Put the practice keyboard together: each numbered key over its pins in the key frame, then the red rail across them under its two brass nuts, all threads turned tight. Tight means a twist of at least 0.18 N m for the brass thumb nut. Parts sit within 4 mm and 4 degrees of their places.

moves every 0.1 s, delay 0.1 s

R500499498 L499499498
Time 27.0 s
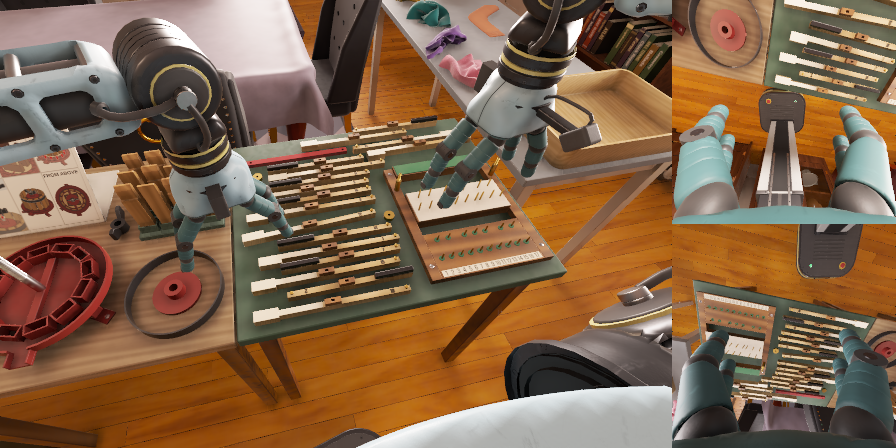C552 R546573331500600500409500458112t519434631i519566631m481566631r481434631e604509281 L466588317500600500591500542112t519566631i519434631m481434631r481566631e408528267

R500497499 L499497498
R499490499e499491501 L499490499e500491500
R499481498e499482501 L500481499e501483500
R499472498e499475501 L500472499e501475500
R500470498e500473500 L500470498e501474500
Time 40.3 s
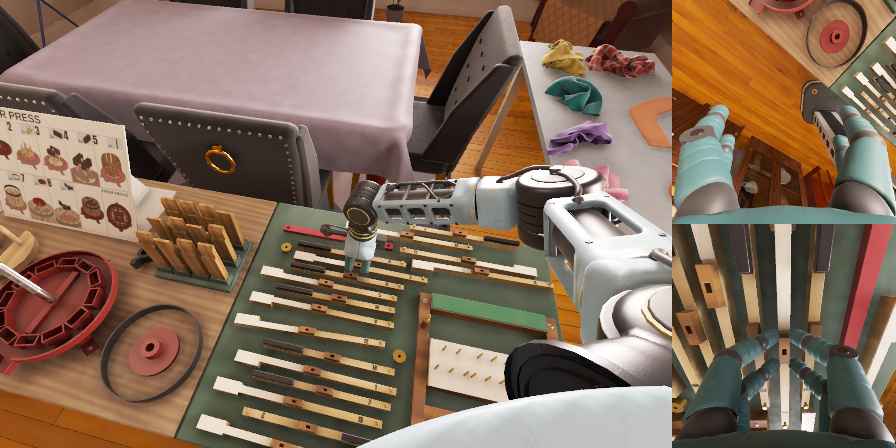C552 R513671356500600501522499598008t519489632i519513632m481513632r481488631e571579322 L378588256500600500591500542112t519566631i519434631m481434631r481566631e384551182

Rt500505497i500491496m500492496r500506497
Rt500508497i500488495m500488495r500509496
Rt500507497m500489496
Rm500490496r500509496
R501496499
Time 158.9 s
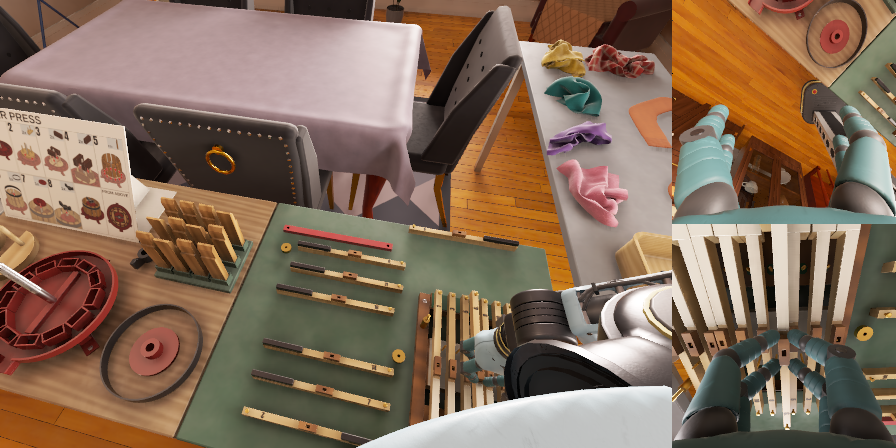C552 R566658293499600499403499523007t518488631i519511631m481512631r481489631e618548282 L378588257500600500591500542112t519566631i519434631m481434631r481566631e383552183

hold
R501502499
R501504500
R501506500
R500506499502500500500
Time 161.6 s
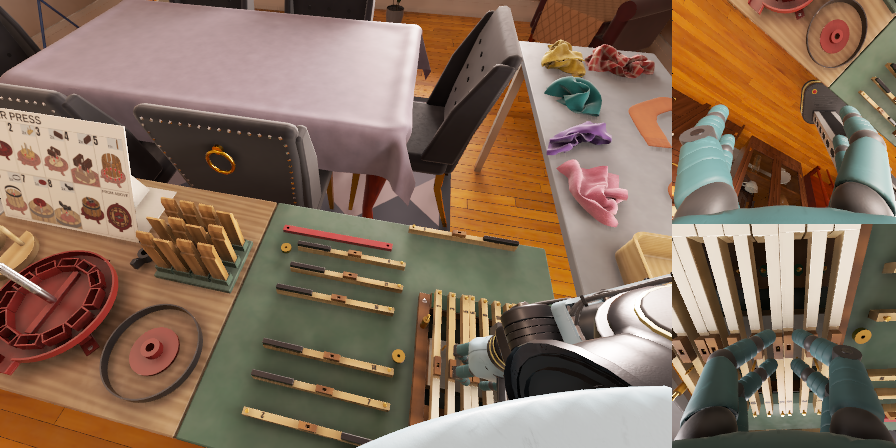C552 R561660292500600504402499522016t518484631i519516631m481515630r481484631e616552288 L378588257500600500591500542112t519566631i519434631m481434631r481566631e383552183

R445499487500476499500r500499500
R439500485500468499500m500501501
R438500483499462499500
R440500483499459500500
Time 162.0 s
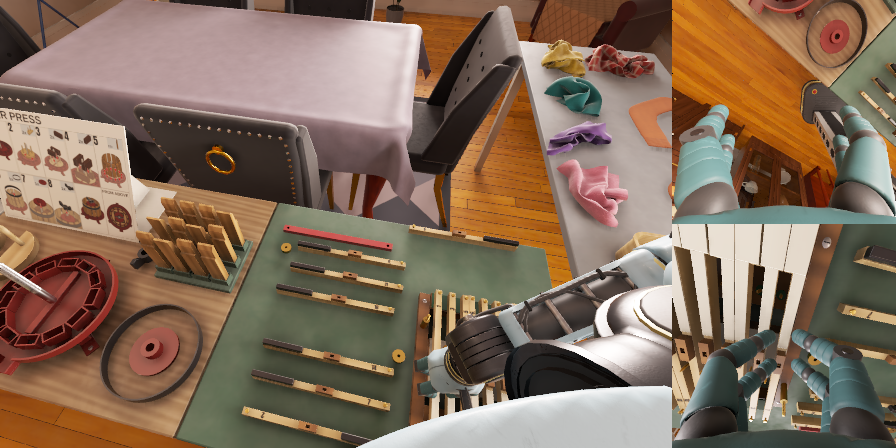C552 R539660286500600504402501482016t518484631i519516631m481517631r481483631e604566304 L378588257500600500591500542112t519566631i519434631m481434631r481566631e383552183

R443499483499458500500e440535542
R444499484499457500500
R445500485499457499500
R444500485498457499500
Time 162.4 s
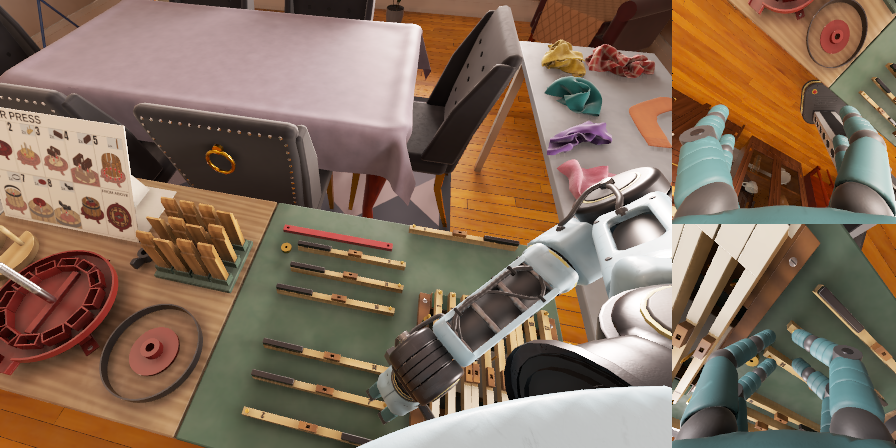C552 R520660280499600503423501436016t518484631i519516631m481517631r481483631e583577318 L378588256500600500591500542112t519566631i519434631m481434631r481566631e383552183

R442500484498458499500
R441499484499459499500
R443501484499464500500
R447504485499469500500
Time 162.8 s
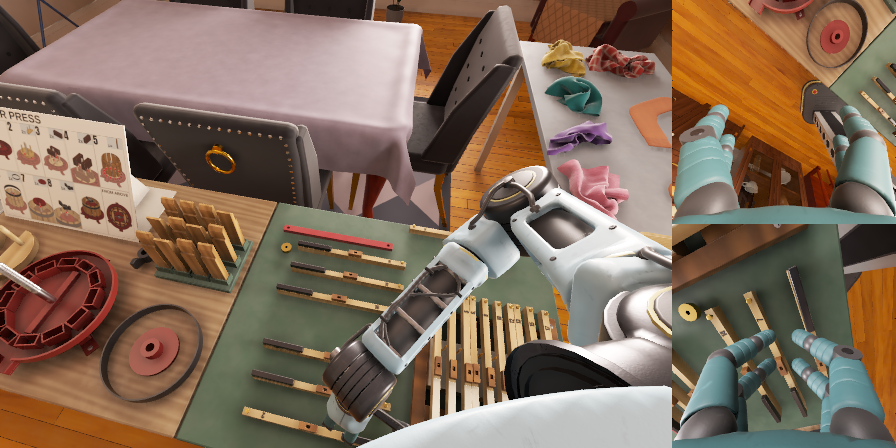C552 R500660275501600501460501408016t518484631i519516631m481517631r481483631e557582323 L378588256500600500591500542112t519566631i519434631m481434631r481566631e384552183

R456509487499477501500
R466513490499484501500
R479515494499491501500
R490513497
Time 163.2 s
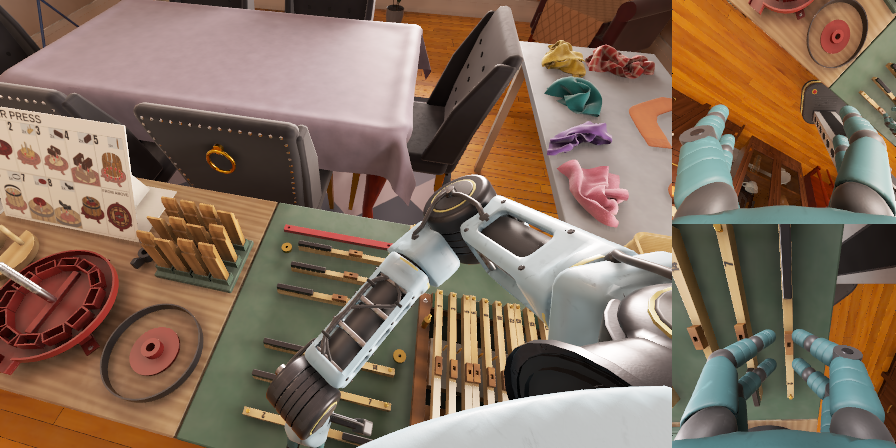C552 R488665272501600500478500402016t518484631i519516631m481517631r481483631e543585321 L378588256500600500591500542112t519566631i519434631m481434631r481566631e384552183

R497509499
hold
hold
hold
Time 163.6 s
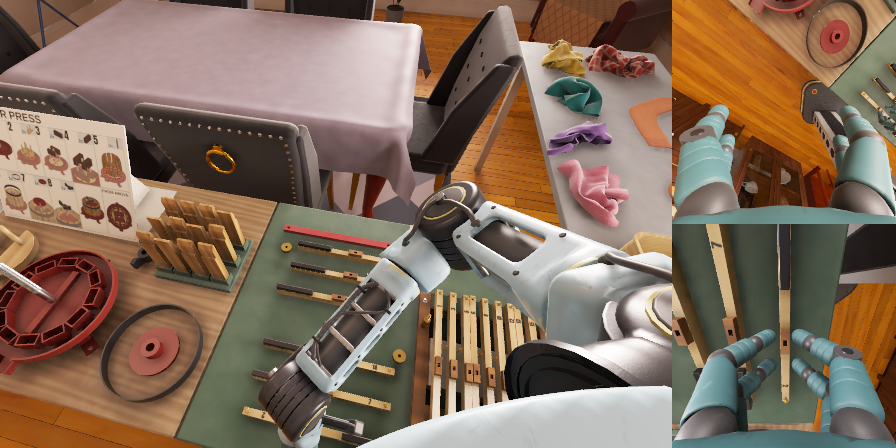C552 R488666272500600500478500402016t518484631i519516631m481517631r481483631e542586320 L378588256500600500591500542112t519566631i519434631m481434631r481566631e384552183

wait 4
R502499500
hold
hold
hold
R501506499
R500511498
R500515498
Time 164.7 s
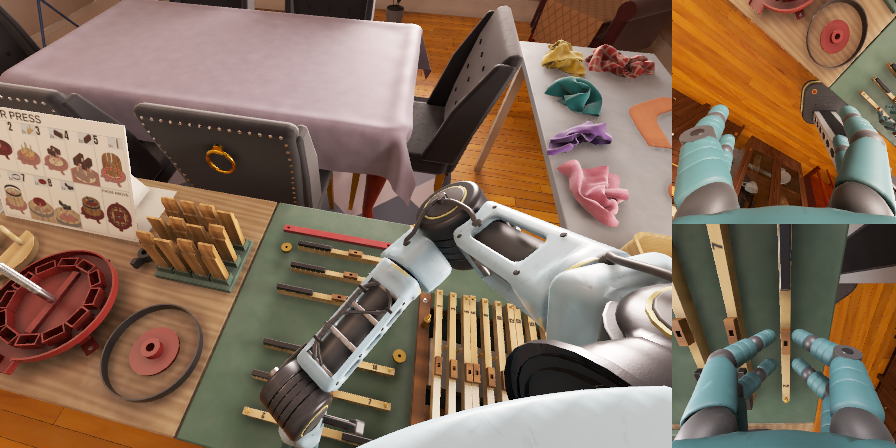C552 R488667272500600500478500402016t518484631i519516631m481517631r481483631e542587319 L378588256500600500591500542112t519566631i519434631m481434631r481566631e384552183

R501514499t500505500i500495500m500494500r500505500
R501510500
R501506500i500495500m500494500r500505500
Ri500495500m500494500r500506500
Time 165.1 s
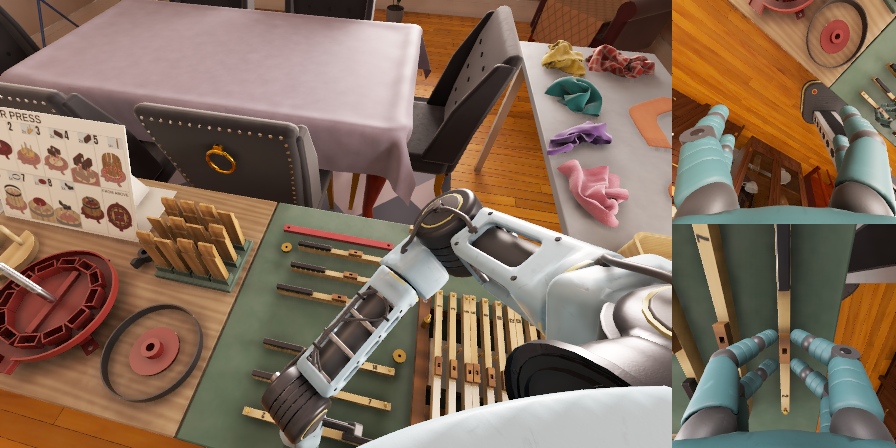C552 R488672272500600500478500402009t518487631i519513631m481513632r481487631e542589318 L378588256500600500591500542112t519566631i519434631m481434631r481566631e384552183

Rt500499500i500500499m500499499r500506500
Rt500503499i500495498m500494497r500505498
Rt500507498i500490496m500489495r500509496
Rt500505498i500492497m500491496r500506496
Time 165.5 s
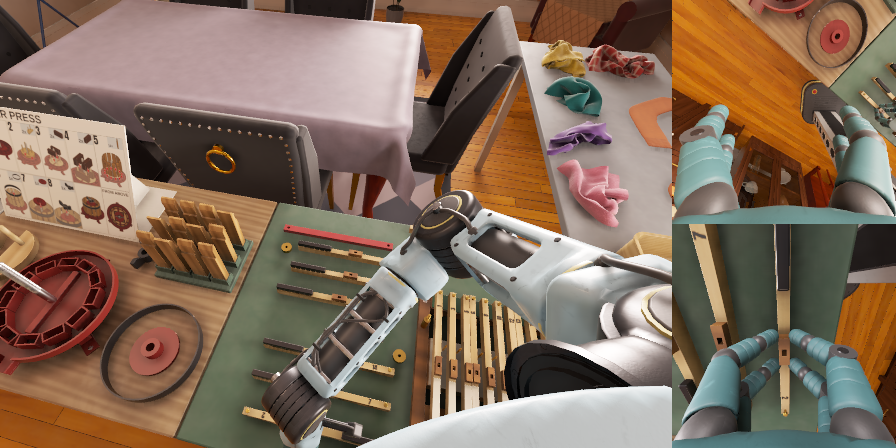C552 R488672272500600500478500402009t518488631i519513631m481512631r481489632e542589318 L378588256500600500591500542112t519566631i519434631m481434631r481566631e384552183

R501498499m500492497e496497501
R502491499
R502481500501501500500
R505467501501505500500
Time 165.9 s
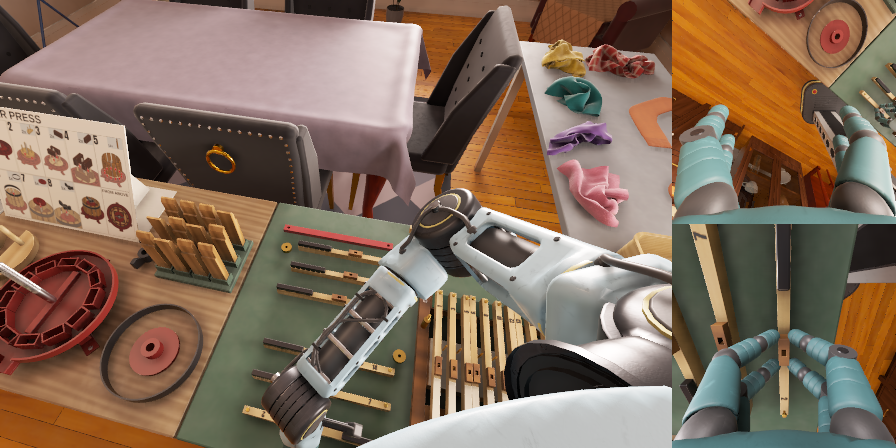C552 R488671272500600500478500402007t519488631i519512631m481511631r481488631e541587319 L378588256500600500591500542112t519566631i519434631m481434631r481566631e384552183

R510455504500511500500
R524451510500521500500t500505498i500492497m500492497r500508497
R537454518500529500500t500506498i500491497m500491497r500509497
R550467524500535500500i500490496m500490496r500510496
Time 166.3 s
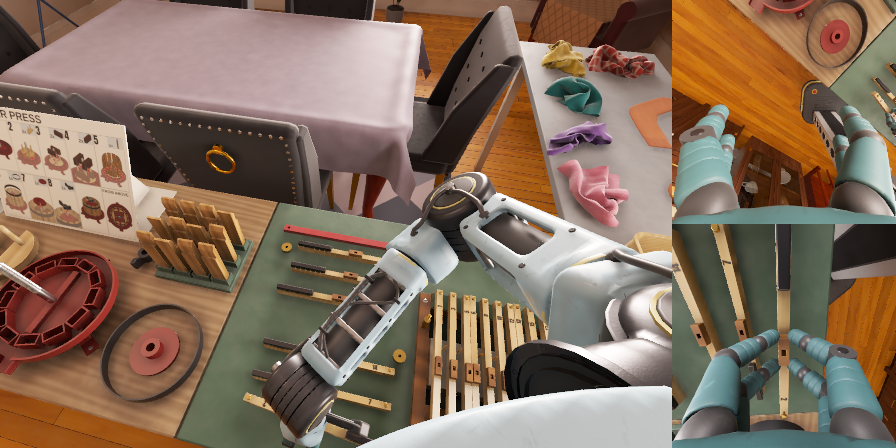C552 R492656274500600500463500407007t519488631i519512631m481511631r481488631e551581324 L378588256500600500591500542112t519566631i519434631m481434631r481566631e384552183

R556481527500539500500
R557493529500541499500
R555498531500542499500
R552500534500542499500
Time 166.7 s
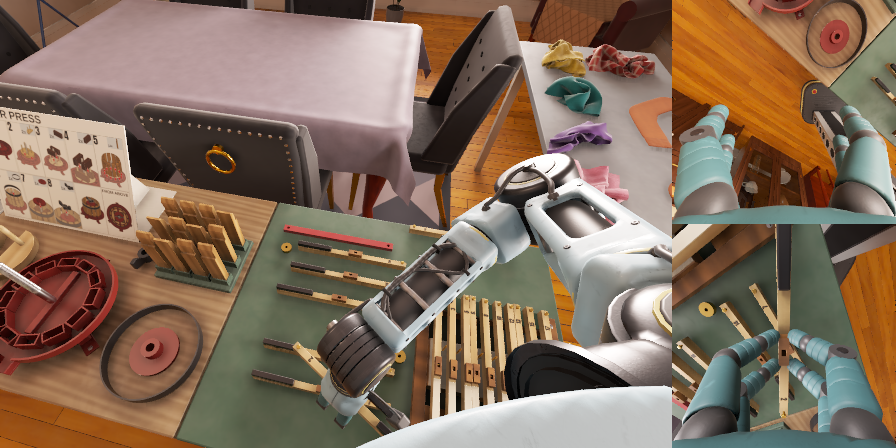C552 R510649283499600500426500433007t519489631i519512631m481511631r481489631e576575322 L378588256500600500591500542112t519566631i519434631m481434631r481566631e384552182

R551500537500542499500
R554500537500541499500
R558500535501539499500t500504499i500493498m500494498r500507498
R560500529501535500500
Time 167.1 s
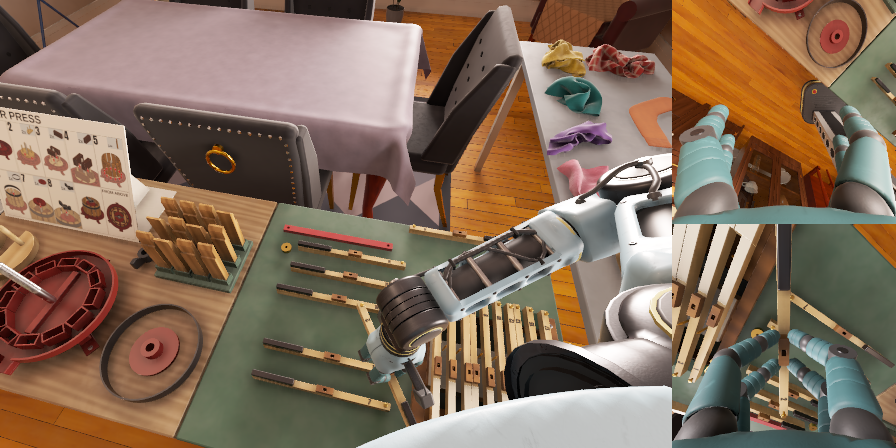C552 R530650298500600499402500482007t519488631i519512631m481511631r481489631e600565310 L378588256500600500591500542112t519566631i519434631m481434631r481566631e384552182

R558501524501530500500i500493497
R553503516500525500500r500507497
R546506510500520499500
R536510506500514499500
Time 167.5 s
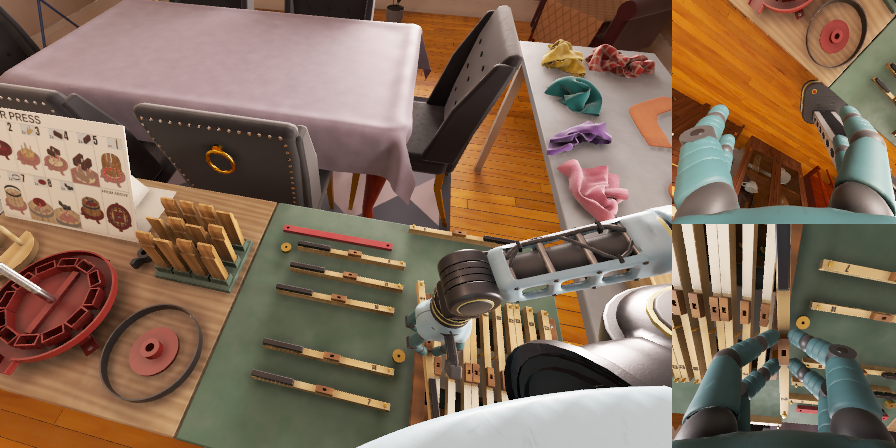C552 R546650304499600500401499511007t519488631i519512631m481511631r481489631e612555295 L378588257500600500591500542112t519566631i519434631m481434631r481566631e383552183

R526513504501509499500
R515513502
R507510501
R503506500500500500500
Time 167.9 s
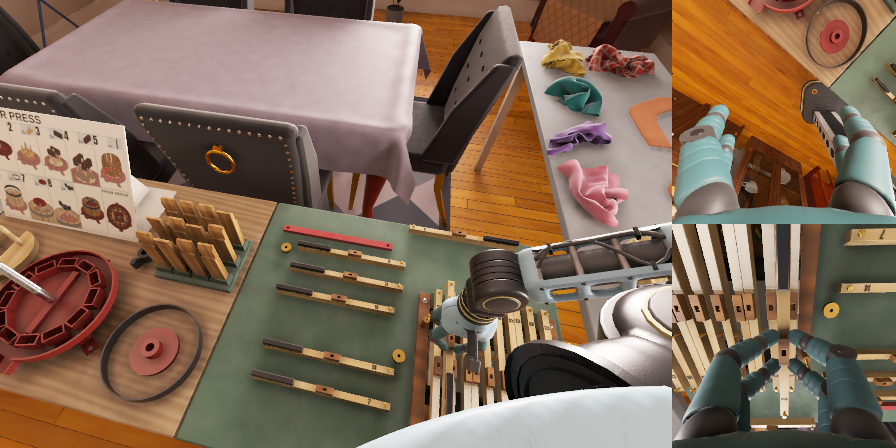C552 R555655306500600500402500522007t519488631i519512631m481511631r481489631e614553292 L378588257500600500591500542112t519566631i519434631m481434631r481566631e383552183

R501502499
hold
hold
hold
hold
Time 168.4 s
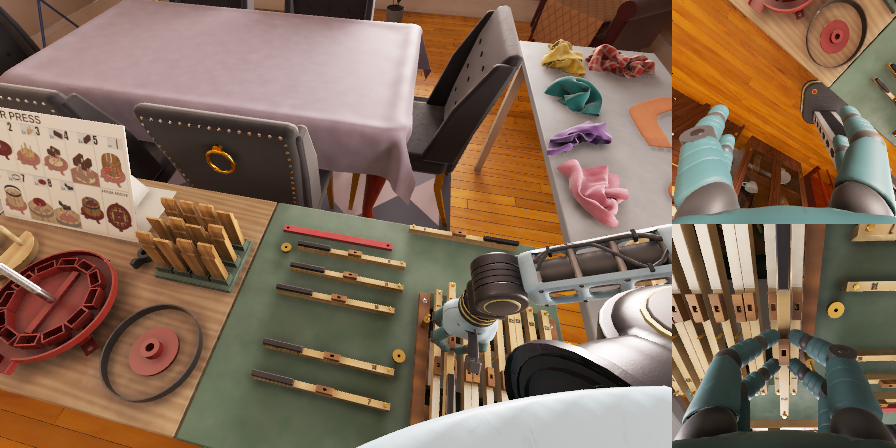C552 R555655306500600500402500522007t519488631i519512631m481511631r481489631e614553293 L378588257500600500591500542112t519566631i519434631m481434631r481566631e383552183

hold
R500500499
hold
hold
R500499499
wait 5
R500502500
R500504501500499500500
R500506501
R500506500
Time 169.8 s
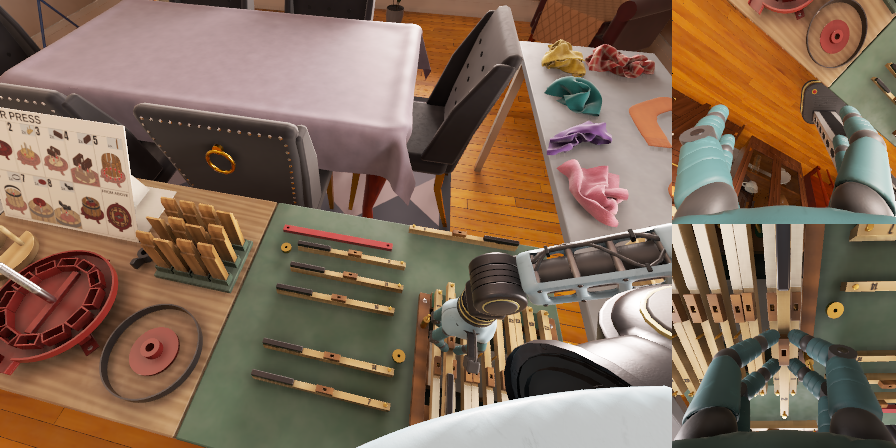C552 R555657306500600500402500521007t519488631i519512631m481511631r481489631e613554294 L378588257500600500591500542112t519566631i519434631m481434631r481566631e383552183

R500505499
R501504499
R501502499
R501501499
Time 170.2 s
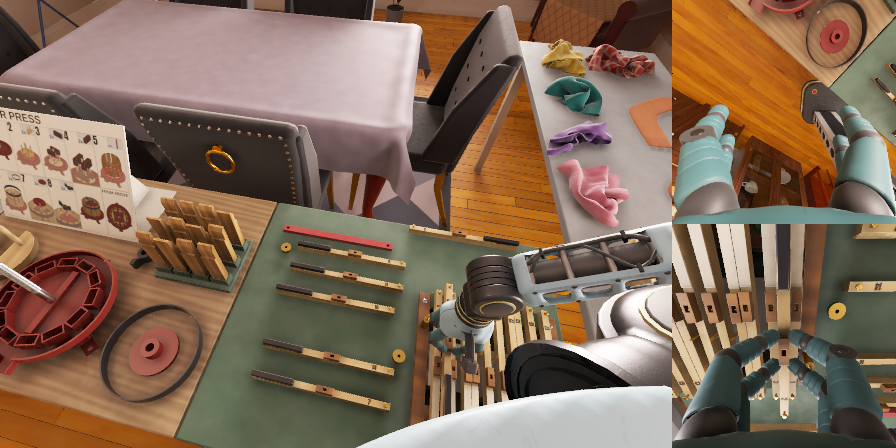C552 R555658306500600500402500521007t519488631i519512631m481511631r481489631e613555295 L378588257500600500591500542112t519566631i519434631m481434631r481566631e383552183

hold
hold
R500503499
R500506499500499500500
R500507499500500500500
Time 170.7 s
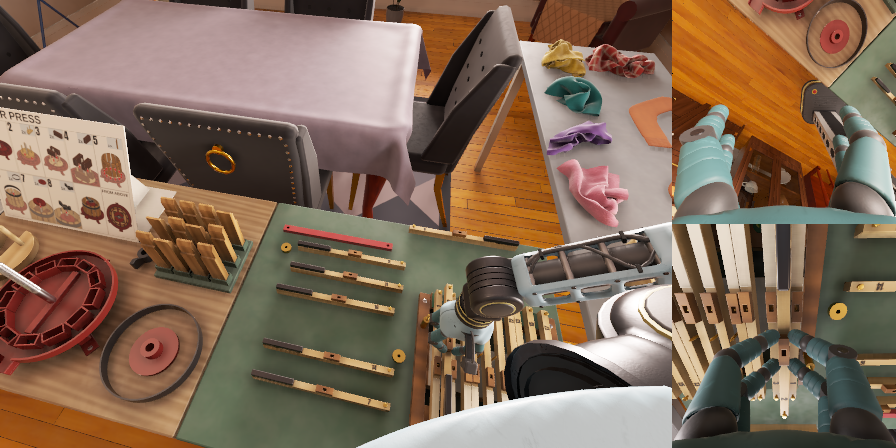C552 R555659306500600500402500521007t519488631i519512631m481511631r481489631e612555295 L378588257500600500591500542112t519566631i519434631m481434631r481566631e383552183

R501506500t500505498
R501507500
R501508500
R501510500
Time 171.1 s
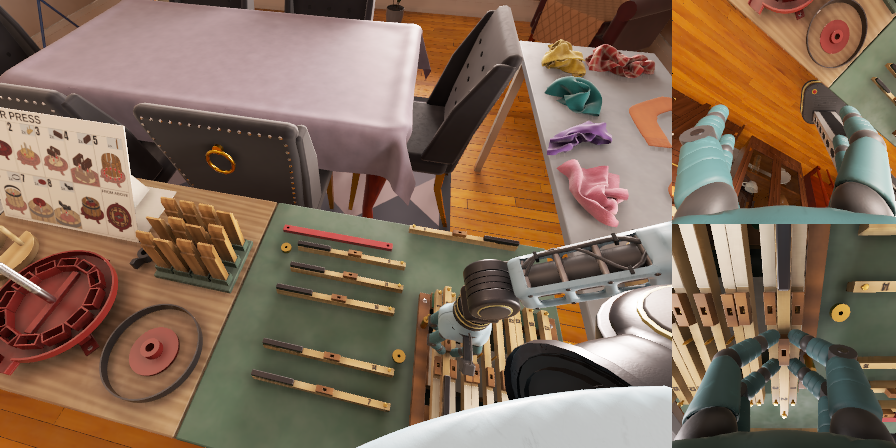C552 R555662307500600500402500521007t519489631i519512631m481511631r481489631e611557296 L378588257500600500591500542112t519566631i519434631m481434631r481566631e383552183

R500509499
R500507499
R501505499
hold
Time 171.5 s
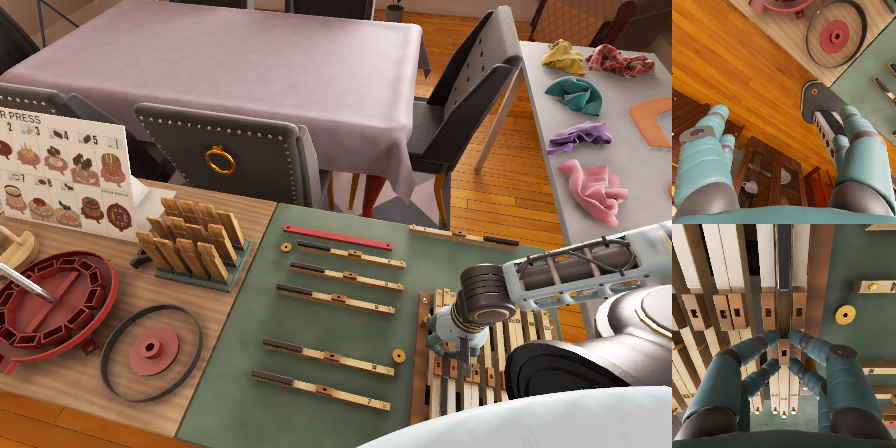C552 R555664307500600500402500521007t519488631i519512631m481511631r481489631e611558298 L378588257500600500591500542112t519566631i519434631m481434631r481566631e383552183

Rt500506498i500492497r500508497
R501502499500500500500t500506497i500491496m500492497
Rt500507497i500490496m500491497r500510496
hold
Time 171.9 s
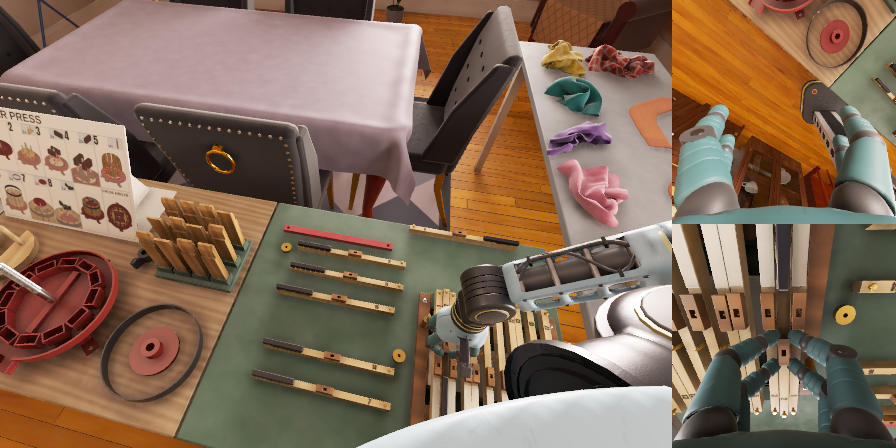C552 R555664307500600501402500521007t519489631i519512631m481511631r481489631e611558298 L378588257500600500591500542112t519566631i519434631m481434631r481566631e383552183

Rt500505498i500493497m500494498r500507497
Rt500502499i500498499m500498499r500502499
Rt500499500i500501500m500501500r500499500
Rt500497500i500503500m500503500r500497500
Rt500496500i500504500m500504500r500496500
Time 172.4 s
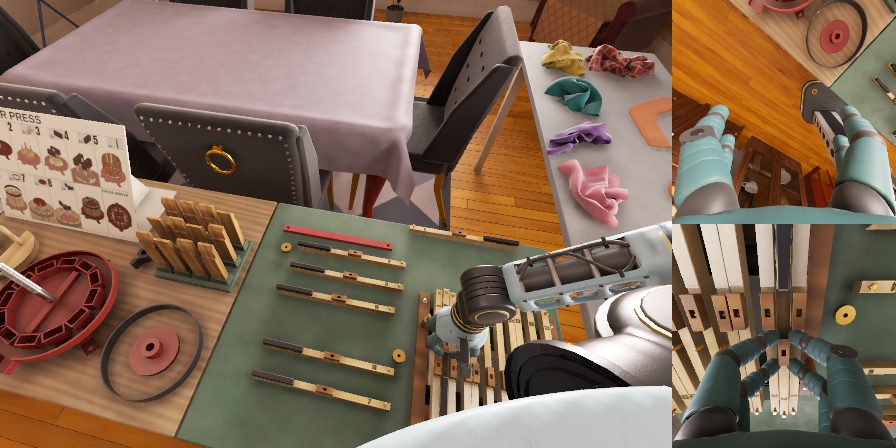C552 R555665307500600500402500521010t519487630i519513630m481512631r481487631e611558298 L378588257500600500591500542112t519566631i519434631m481434631r481566631e383552183

hold
R501502500
Ri500503501m500503501r500497501
R501501500t500498501i500503501m500504501r500497501
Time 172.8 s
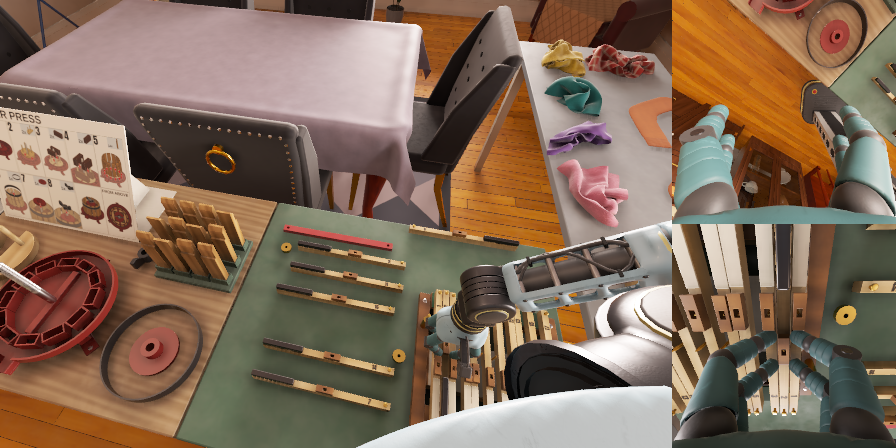C551 R555665307500600500402500521013t519485630i519515630m481514630r481486630e611558298 L378588257500600500591500542112t519566631i519434631m481434631r481566631e383552183

R501497500i500504501r500496501
R501492500t500498501m500504501
R499486499i500502501m500503501
R496482498500501500500i500499500m500501500r500499500
R483484493500507500500i500499500r500501500
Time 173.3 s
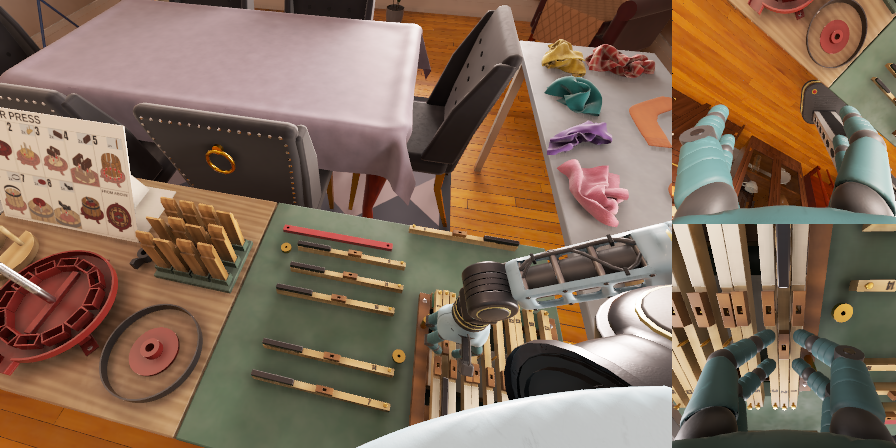C552 R554661306500600500402500521018t519483631i519517631m481517631r481483631e612556296 L378588257500600500591500542112t519566631i519434631m481434631r481566631e383552183

R469488489500515500500r500501500
R456493486500524500500e479519529
R450496484500532500500e470525535
R450498484500537500500e465526536
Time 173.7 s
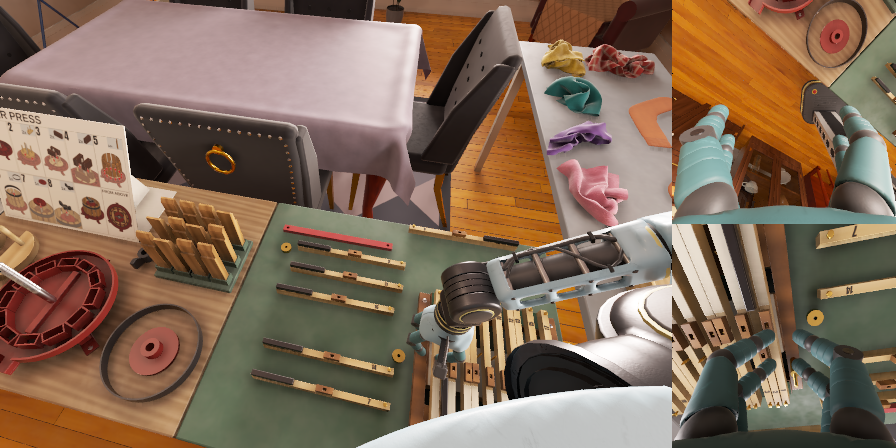C552 R539658302501600500413500549017t519483631i519517631m481517631r481484631e606562304 L378588257500600500591500542112t519566631i519434631m481434631r481566631e383552183

R452500484500540501500
R454500484500541501500
R456500485500542501500
R456500485500542500500
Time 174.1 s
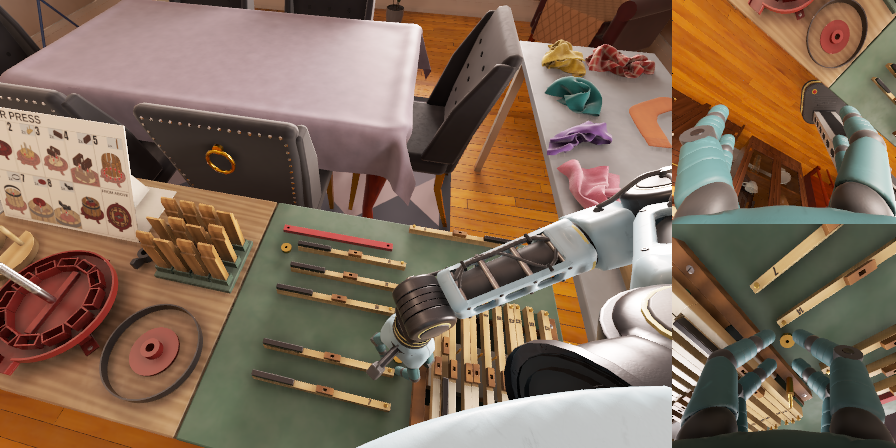C552 R525658297500600500441500580017t519483631i519517631m481517631r481484631e593572313 L378588256500600500591500542112t519566631i519434631m481434631r481566631e384552183

R456500485500542500500
R454500485500541501500
R453501484501540501500e456531505
R455505485501536501500e456530502
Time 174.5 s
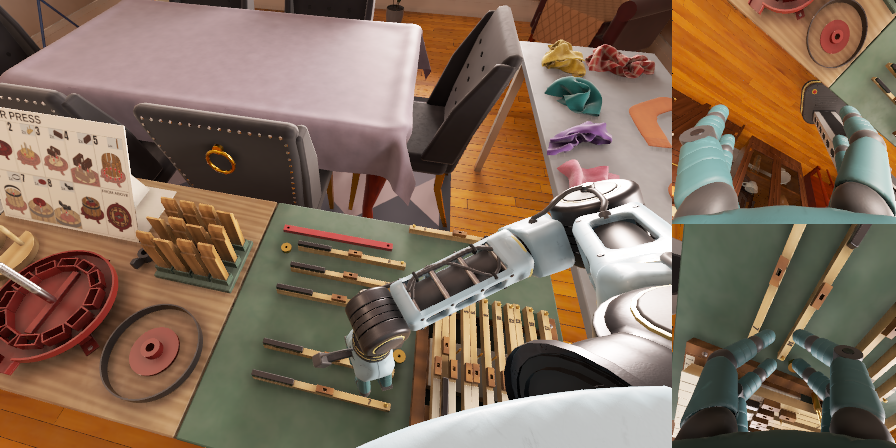C552 R508658291501600500491500600017t519483631i519517631m481517631r481484631e579583316 L378588256500600500591500542112t519566631i519434631m481434631r481566631e384552183

R458509486500531501500e459528498
R467515488500524501500e467524494
R476518491500517501500
R487519494500510501500
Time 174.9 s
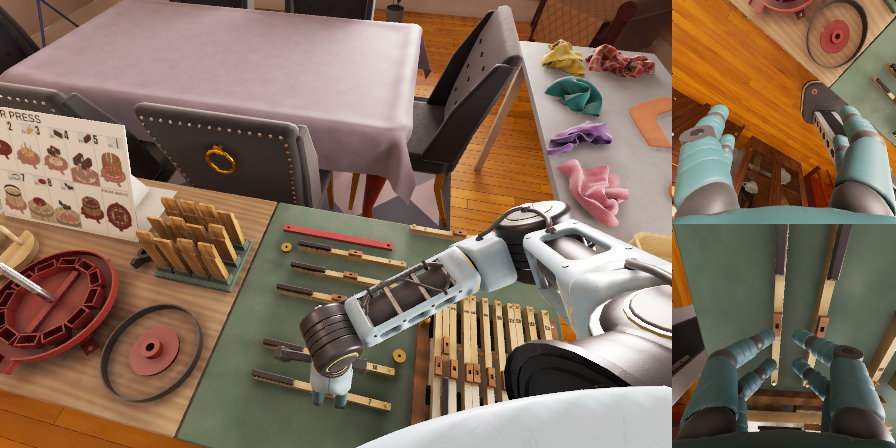C552 R497662288501600500517500598017t519483631i519517631m481517631r481484631e566592315 L378588256500600500591500542112t519566631i519434631m481434631r481566631e384552183

R494515498
R499509499
hold
hold
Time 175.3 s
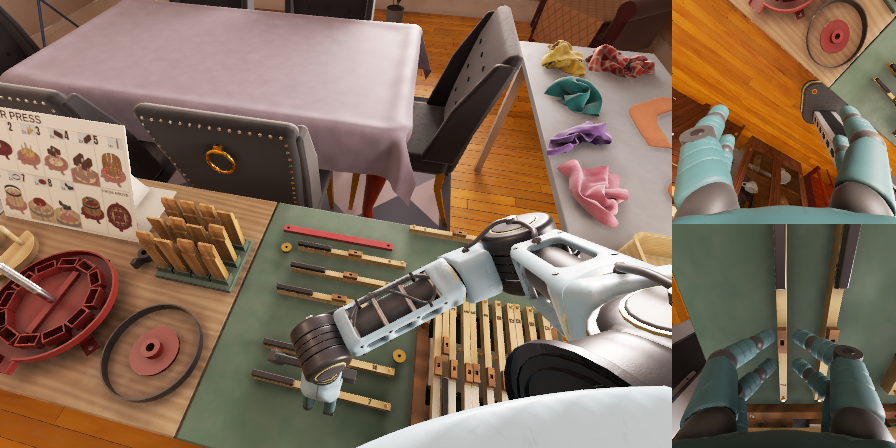C552 R495666287500600500521500598017t519483631i519517631m481517631r481484631e565594314 L378588256500600500591500542112t519566631i519434631m481434631r481566631e384552183

hold
hold
hold
hold
R502499500
hold
R502500500
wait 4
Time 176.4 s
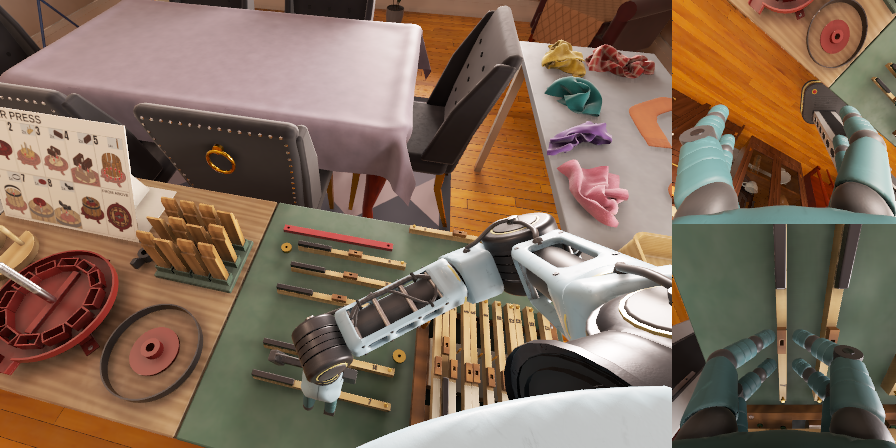C552 R495666287500600500521500598017t519483631i519517631m481517631r481484631e565594314 L378588256500600500591500542112t519566631i519434631m481434631r481566631e384552183

hold
R501505498
R501511497500501500500
R501514497
R501514498t500505500i500495500m500495500r500505500
R501510499
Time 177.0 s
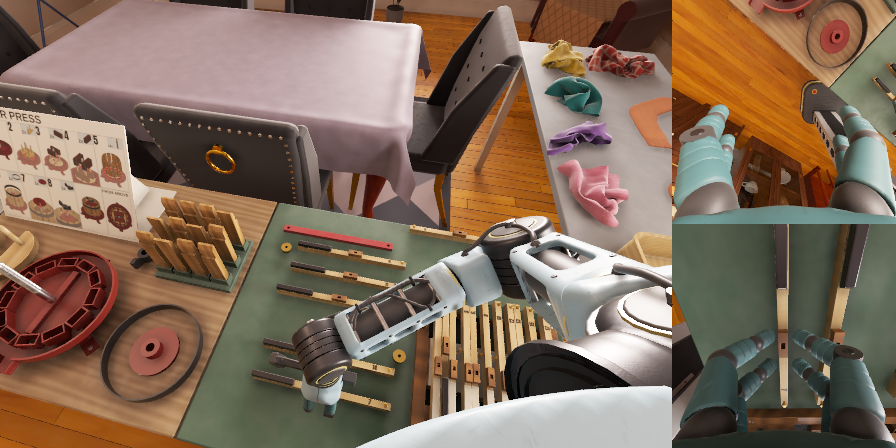C552 R495671287500600500522500598016t519484631i519516631m481516631r481484631e564595313 L378588256500600500591500542112t519566631i519434631m481434631r481566631e384552183

R501506500t500505500i500495500r500505500
Rt500505500i500495500m500495500r500505500
Rt500500499i500499500m500495500r500505500
Rt500503498i500496498m500496498r500504498
Rt500506497i500491496m500492496r500508496
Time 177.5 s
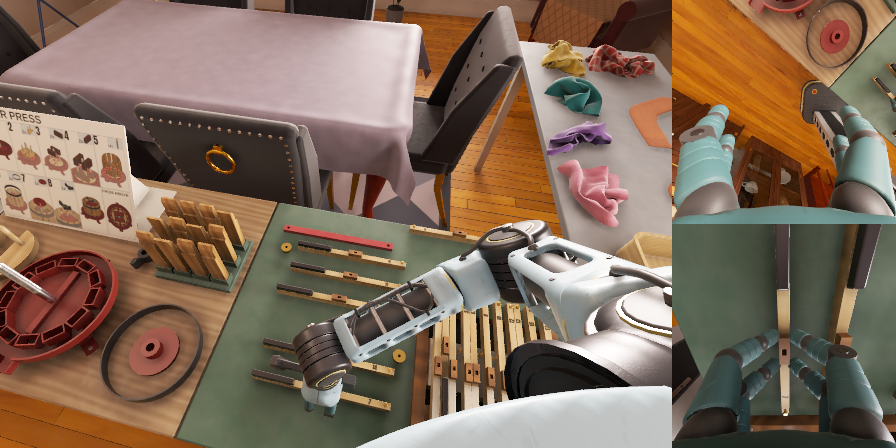C552 R495672287500600500522500598009t519487631i519513632m481512632r481489632e564596312 L378588256500600500591500542112t519566631i519434631m481434631r481566631e384552183

hold
R501499499t500505498i500493497m500494497r500506497
R501492499t500504499r500505498
R502482499501499500500
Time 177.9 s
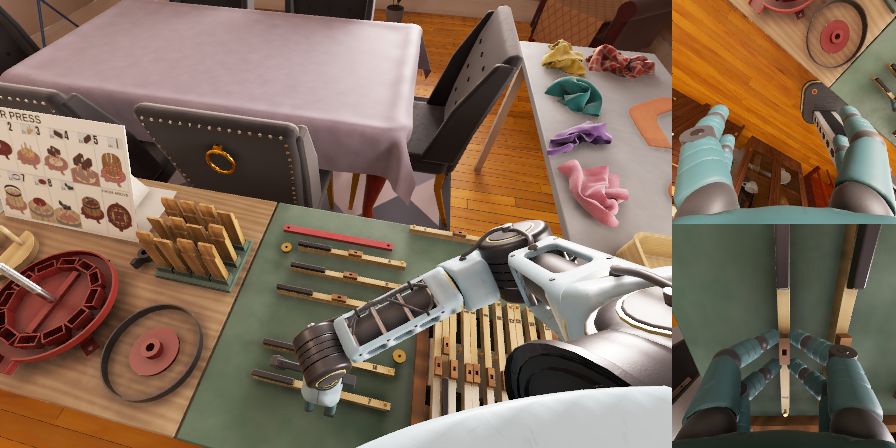C552 R495671287500600500522500598007t519488631i519512631m481511630r481489631e564596312 L378588256500600500591500542112t519566631i519434631m481434631r481566631e384552183

R508468501501495500500
R516459503500488500500e515479514
R532460506500479500500t500505498i500492497m500494498r500506497e530470514
R548467509500471500500t500506498i500491497m500493498r500507497e544462510
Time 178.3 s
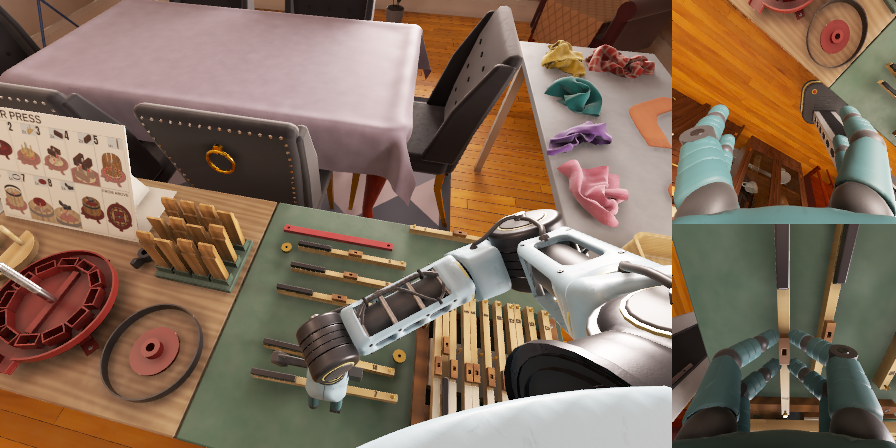C552 R502658288499600500506500600007t519488631i519512631m481511630r481489631e570590316 L378588256500600500591500542112t519566631i519434631m481434631r481566631e384552183

R559479510500465499500i500490496m500492497r500509496
R563489511500462499500r500508497
R563497511500460499500
R561499511500459499500
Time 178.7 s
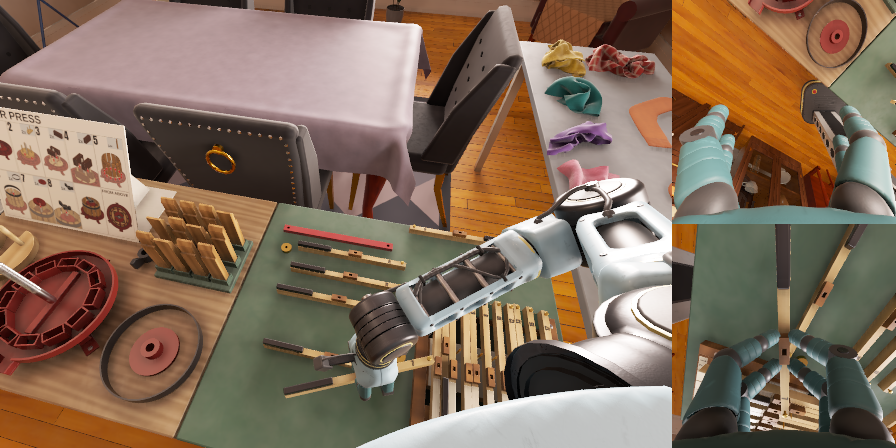C552 R522654292499600501462499592007t519489631i519512631m481511630r481490630e589576314 L378588256500600500591500542112t519566631i519434631m481434631r481566631e383552182

R560500512500459499500
R559500513500459499500
R560500513500460499500
R561500512500460500500
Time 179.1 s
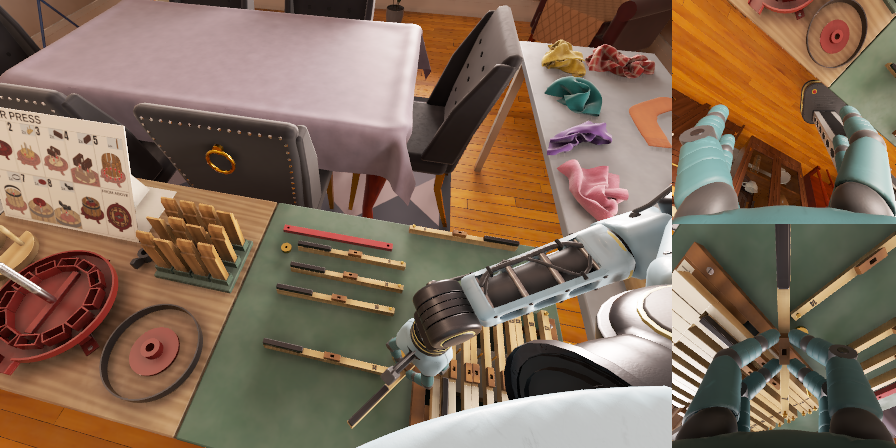C552 R542654297500600500423500564007t519489631i519512631m481511630r481490630e606562303 L378588256500600500591500542112t519566631i519434631m481434631r481566631e383552183

R560499510500464500500
R557500508500468499500
R552500507500474499500
R546501507500479499500e513477466
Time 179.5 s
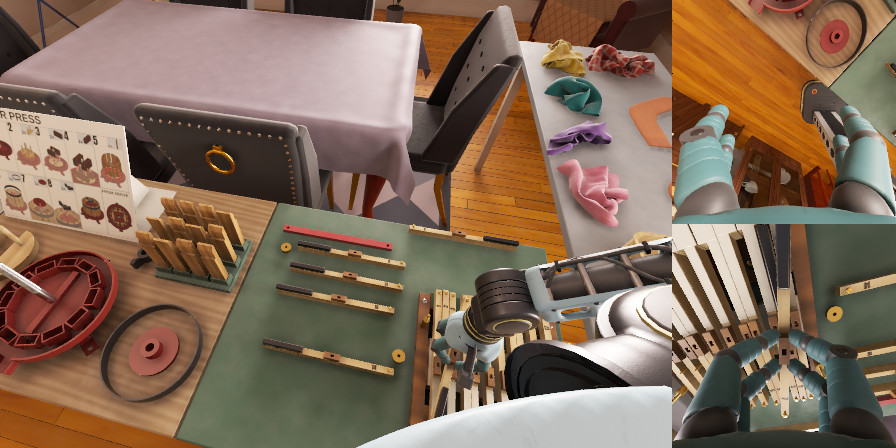C552 R559655300500600500406500535007t519489631i519512631m481511630r481490630e616550288 L378588257500600500591500542112t519566631i519434631m481434631r481566631e383552183

R537501506500486499500e509483473
R529501505500491500500e505487481
R520502503
R514502502t500504498i500493497m500495498r500505498
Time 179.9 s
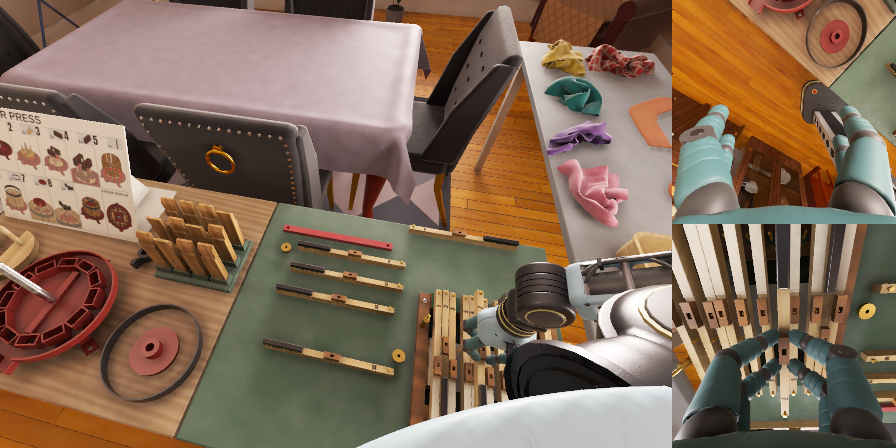C552 R571655302499600500402499522007t519489631i519512631m481511630r481490630e618544280 L378588257500600500591500542112t519566631i519434631m481434631r481566631e383552183

R506502501
R503501500500500499500
hold
hold
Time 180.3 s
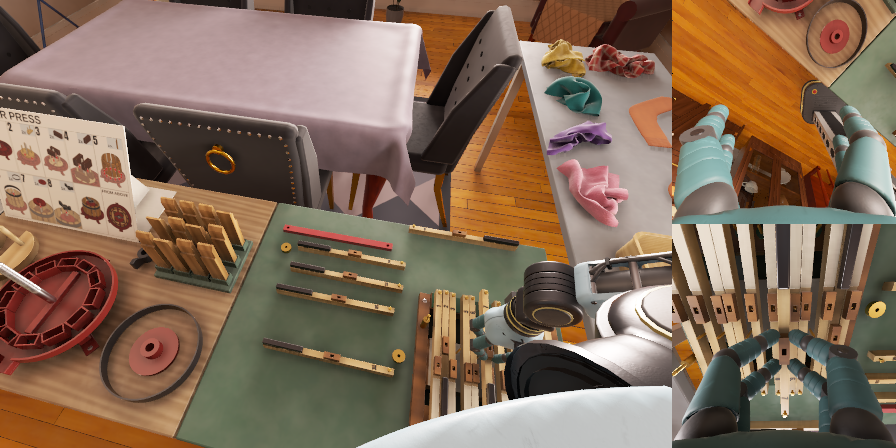C552 R572656302500600500402500522007t519488631i519512631m481511630r481489630e618544280 L378588257500600500591500542112t519566631i519434631m481434631r481566631e383552183

hold
hold
hold
R499500499
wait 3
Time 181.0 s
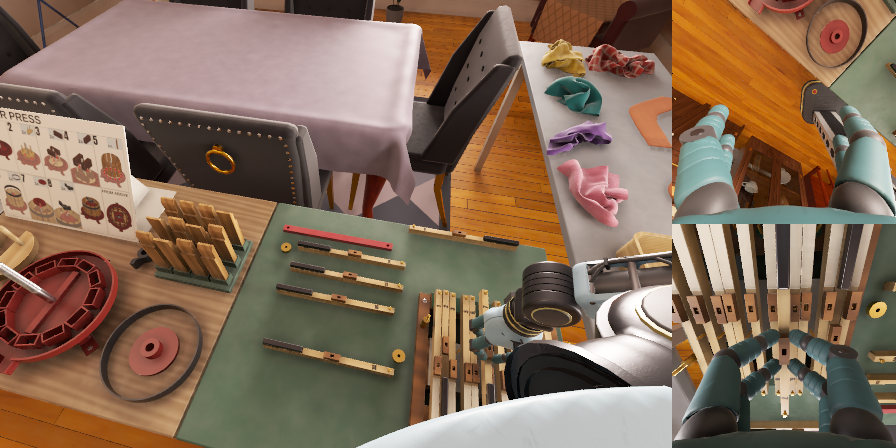C552 R572656302500600500402500522007t519488631i519512631m481511630r481489630e618544280 L378588257500600500591500542112t519566631i519434631m481434631r481566631e383552183

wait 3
R501501501500500501500
R501503502500499502500
R501505502
R501505500
